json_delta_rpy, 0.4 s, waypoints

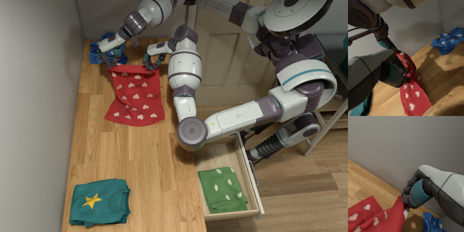R 870 -163 1078, 12 0 -99, 99 5 12, 0, tips 21 43 152, 29 54 152, 7 57 152. L 650 -156 1061, 13 -2 -99, -98 16 -13, 0, tips 20 -55 152, 28 -72 155, 6 -70 152. Base. Camera 719 898 2019, -11 -60 -79, -99 11 5

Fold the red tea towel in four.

{"right": {"position": {"x": -0.8, "y": -34.8, "z": -31.3}, "rotation": {"roll": 0.0, "pitch": 1.0, "yaw": -0.3}, "thumb": {"thumb_x": 4.5, "thumb_y": 31.3, "thumb_z": -13.0}, "index": {"index_x": -1.3, "index_y": -16.6, "index_z": -8.5}, "middle": {"middle_x": 0.3, "middle_y": -7.9, "middle_z": -4.4}}, "left": {"position": {"x": -0.7, "y": -35.6, "z": -31.0}, "rotation": {"roll": 0.1, "pitch": 1.2, "yaw": 0.3}, "thumb": {"thumb_x": 5.3, "thumb_y": -29.8, "thumb_z": -14.8}, "index": {"index_x": 0.9, "index_y": 24.1, "index_z": -10.5}, "middle": {"middle_x": 0.6, "middle_y": 5.8, "middle_z": -2.9}}, "base": {"forward": 0.1, "left": -0.1, "turn_left": 0.0}}
